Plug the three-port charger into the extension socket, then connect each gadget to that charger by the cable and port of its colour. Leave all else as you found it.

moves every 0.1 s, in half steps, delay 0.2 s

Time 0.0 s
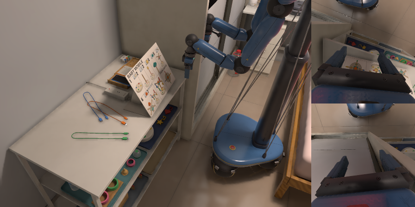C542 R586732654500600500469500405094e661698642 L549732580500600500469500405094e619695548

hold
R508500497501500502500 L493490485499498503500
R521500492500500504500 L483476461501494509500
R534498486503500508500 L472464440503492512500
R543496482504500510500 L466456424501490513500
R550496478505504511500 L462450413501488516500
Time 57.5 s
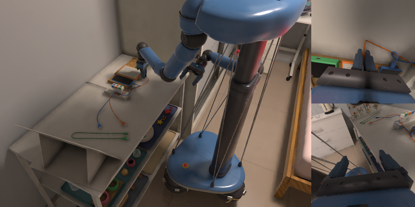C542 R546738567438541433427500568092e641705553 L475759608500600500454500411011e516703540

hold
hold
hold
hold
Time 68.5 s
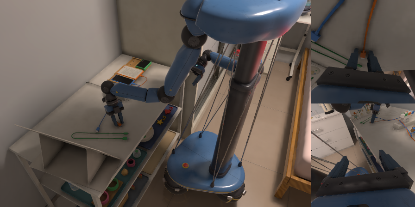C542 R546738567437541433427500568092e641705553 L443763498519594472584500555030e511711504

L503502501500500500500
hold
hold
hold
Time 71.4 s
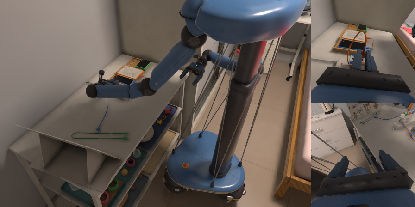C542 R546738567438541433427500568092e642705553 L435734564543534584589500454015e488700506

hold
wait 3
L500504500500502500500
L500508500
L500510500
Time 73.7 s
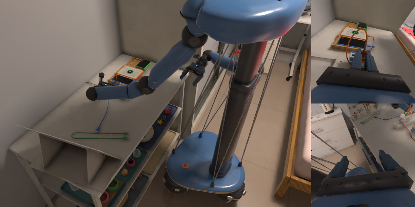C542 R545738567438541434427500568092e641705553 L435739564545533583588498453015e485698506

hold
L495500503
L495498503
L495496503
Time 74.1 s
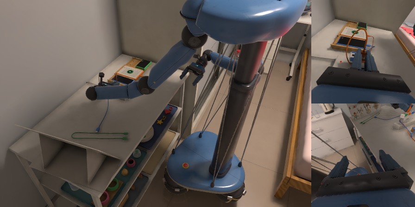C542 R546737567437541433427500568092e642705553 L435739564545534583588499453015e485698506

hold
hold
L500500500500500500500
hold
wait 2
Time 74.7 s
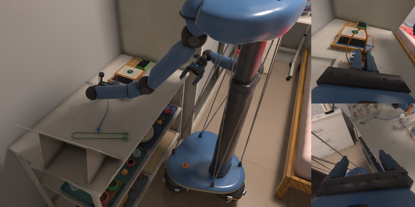C542 R546738567437541434427500569092e642705553 L435739564545535582588498453015e485698506

hold
hold
hold
hold
L500500500500500500510
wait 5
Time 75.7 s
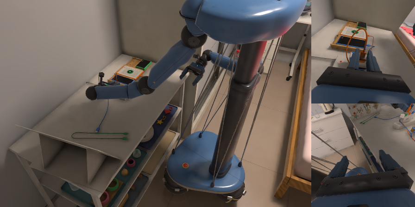C542 R546738567438541433427500568092e641705553 L435739564545535582588498453025e485698506

L498498497
L490492488501498502500
L481486474
L476486466499496503500
L473492458494494506500
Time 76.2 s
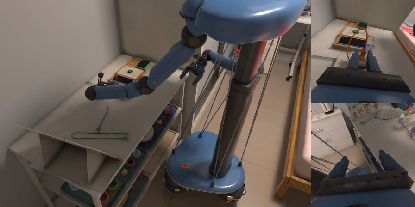C542 R546738567438541433427500568092e641705553 L434738562544534583589499454025e485698506

L471504450481492512500
L469514444468488517505
L470526434457488522500
L471536424446488527500
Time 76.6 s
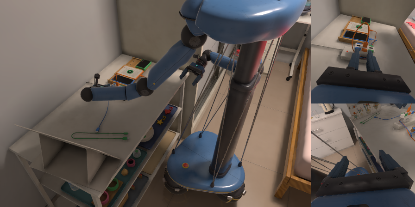C542 R545738567438541433427500568092e641705553 L427737552537545581591500458025e484697502

L470540408433488528500
L471538393425488528500
L472532392426490525500
L477528392427490522500
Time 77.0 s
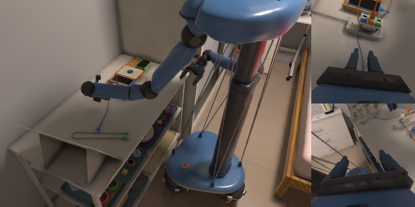C542 R546738567438541433427500568092e641705553 L421745533518582555594502466030e490701500

L479524388421490521500
L482520389420490520500
L484518399429494519500
L488518418441496516500
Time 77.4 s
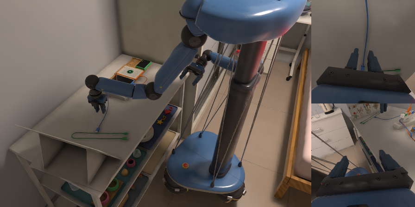C542 R546738567438541433427500568092e641705553 L416751509500600502596501473030e494704502

L490518440455498512500
L494518461469500508500
L497516481483500503500
L498510494
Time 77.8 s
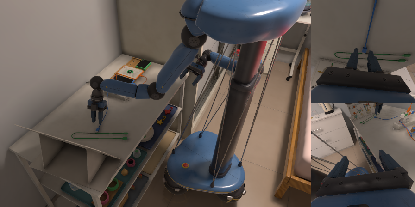C542 R546738567438541433427500568092e641705553 L413755492490593464597501476030e498706504

L500504500
hold
hold
L500500500
hold
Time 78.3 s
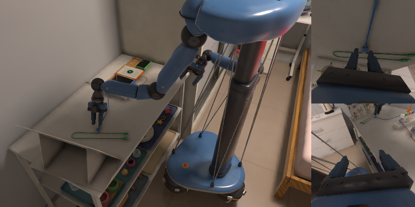C542 R546738567438541433427500568092e641705553 L413757491489591459597501476030e499706505

hold
L502502499
L503512493500494500500
L505524490499490498500
L504526491499492498500
L501524494500494500500
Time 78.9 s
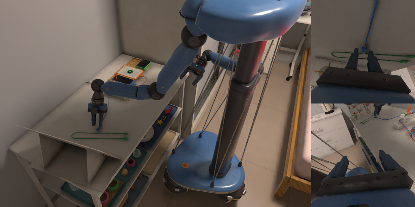C542 R546738567438541433427500568092e641705553 L414759490491591459598500480030e498706504

L501516497
L500508500
hold
hold
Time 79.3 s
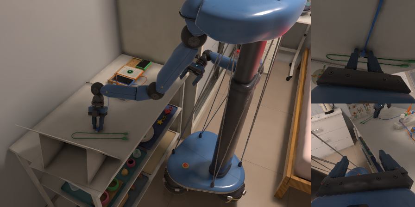C542 R546738567438541433427500568092e641705553 L414763489493591458598500482030e498706504

hold
L500502500500500500470
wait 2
R500500500
hold
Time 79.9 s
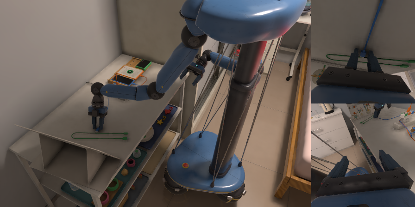C542 R546738567437541433427500568092e641705553 L414763489493591458598500483027e497706504

hold
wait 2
L500484500
L500466504503500498500
L501456521514502496500
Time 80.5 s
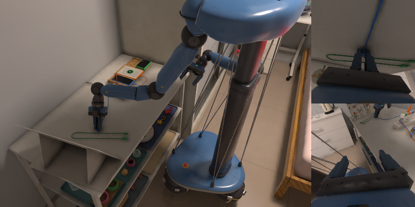C542 R546738567437541433427500568092e641705553 L414763489493591458598500482015e497706504

L502456541529502494500
L504462573551506487500
L504470604571510481500
L506474622579514479500
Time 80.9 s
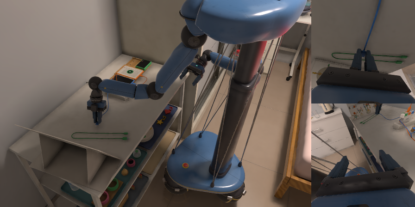C542 R546738567438541433427500568092e641705553 L414754496495596474598499481015e497705504

L509472627582516479500
L512468627582516477500
L517462624581514475500
L521456617576514474500
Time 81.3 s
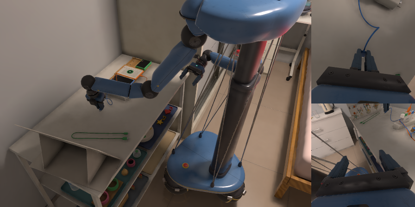C542 R546738567438541433427500568092e641705553 L416748522511595530595499469015e490701501

L525454607570514472500
L526458594559514474500
L528466582548510479500
L528478570531508485500
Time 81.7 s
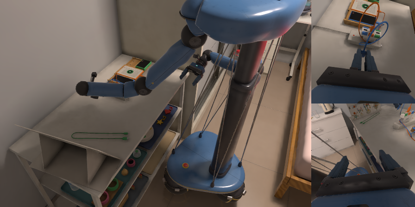C542 R546738567437541434427500569092e641705553 L420739546533562571591500459015e482695501

L527488558516504492500
L527498551507502496500
L525504543
L516502530
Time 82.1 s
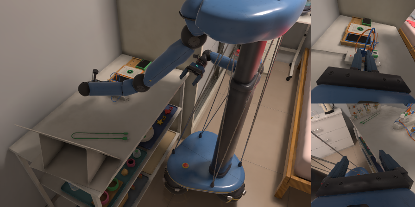C542 R546738567438541433427500568092e641705553 L426735561541543580589500454015e480693505

L510502515
L504500507
hold
hold
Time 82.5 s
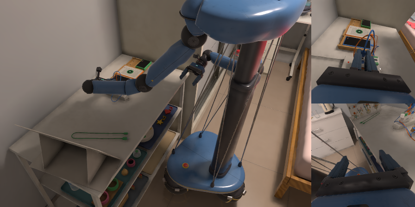C542 R546738567438541433427500568092e642705553 L430735566542543580589500454015e483696508

L500500500
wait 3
L500500500
L500504500
L500508500
L500510500
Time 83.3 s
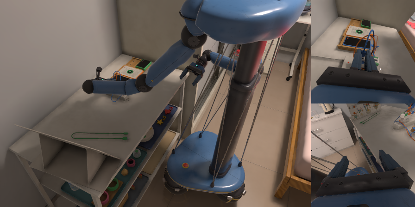C542 R546738567438541433427500568092e641705553 L430735567542543580589500454015e483696508

L501512502
L501514502
L502518503
L502522503497500499500
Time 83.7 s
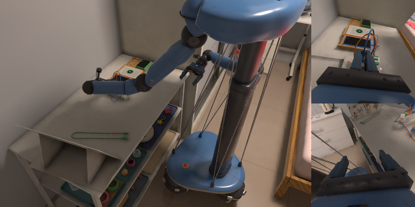C542 R546738567438541433427500568092e641705553 L429736566542542580589500454015e482695508

L502524503494498499500
L502528503493498500500
L502532503492498503500
L503532505491500501500
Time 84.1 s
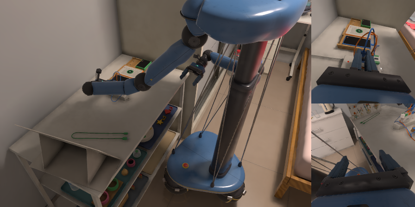C542 R546738566437541434427500568092e641705553 L429737566542541581589499454015e481694508

L503532505491500501500
L505534504490500499500
L505540504
L505546504487498499500
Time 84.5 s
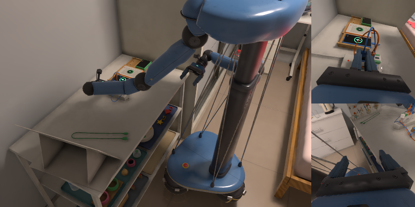C542 R546738566437541434427500568092e641705553 L429739566542543580589500454015e480694508

L494506502499500498500
hold
R494500502
L495504503
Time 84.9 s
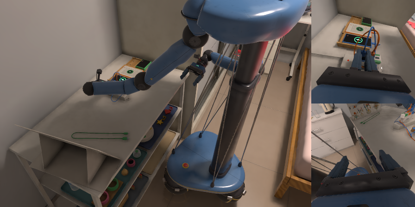C542 R546738567437541434427500569092e642705553 L429739566542543580589499454015e480693508

hold
L495504503499498503500
hold
L494502502
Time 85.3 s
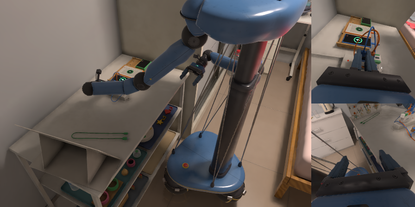C542 R546738567437541434427500568092e641705553 L429739567543543580588498453015e480693508

L494500502
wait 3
L498500501500500500500
hold
hold
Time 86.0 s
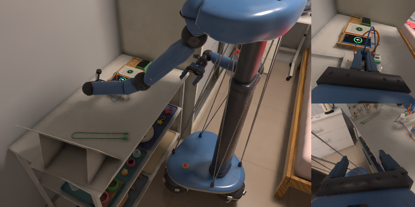C542 R546738567437541434427500568092e641705553 L429739567543543579588498453015e480694508

hold
L500500500
hold
hold
hold
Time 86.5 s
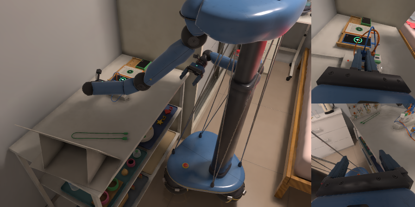C542 R546738567438541433427500568092e641705553 L429739567543543579588498453015e480694508

L500500500500500500510
L500500500500500500504
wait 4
L498498497
L490492488500498500500
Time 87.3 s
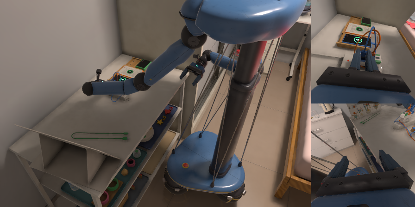C542 R546738567438541433427500568092e641705553 L429739567543543579588498453019e480694508

L481484474
L473478458498496501500
L477482448494492499500
L486492445489484493500
